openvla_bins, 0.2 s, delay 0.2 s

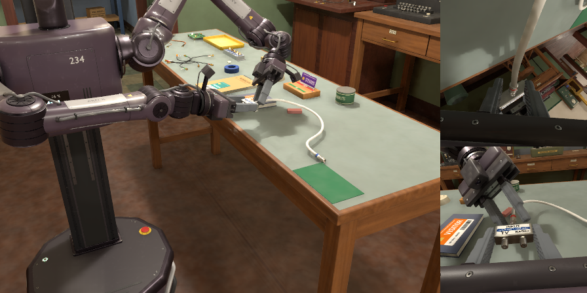R 73 -120 1141, 85 -4 52, 49 41 -77, 54. L 109 -125 1160, -35 87 -36, 37 -23 -90, 32. Camera 1312, -2 -88 -47

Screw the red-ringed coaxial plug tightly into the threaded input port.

128 128 128 128 128 128 103 134 113 133 128 128 128 89
